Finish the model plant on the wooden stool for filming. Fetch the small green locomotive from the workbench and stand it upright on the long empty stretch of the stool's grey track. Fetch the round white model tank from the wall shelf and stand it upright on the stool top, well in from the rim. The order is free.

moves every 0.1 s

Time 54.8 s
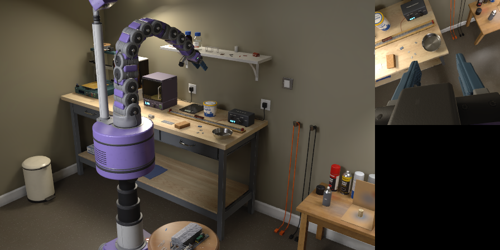C521 R521644889552573544565501424060e449569824

R500482498e501482501
R500489498e502487502
Re502494502
hold
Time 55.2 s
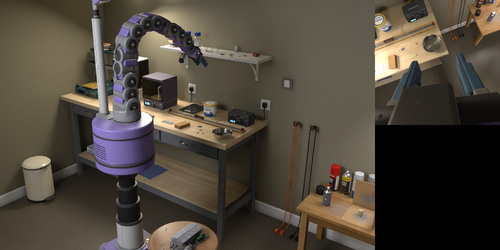C521 R522639889552573544565501424060e449563825

R499498499
hold
hold
B502501500
B507503501
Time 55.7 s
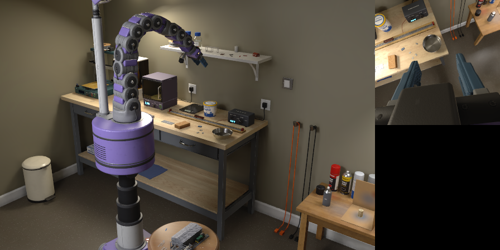C521 R522639889552573544565501424060e449563825

B514506503
B521509504
B529513505
B536516507
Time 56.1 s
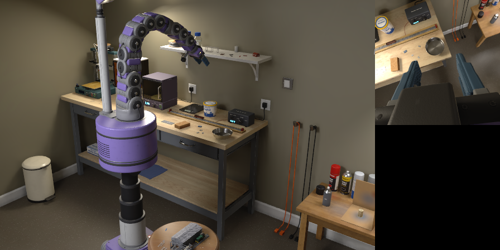C521 R525639899551573545566501425060e453563835

B542518508
B547520509
B552522510
B556524510
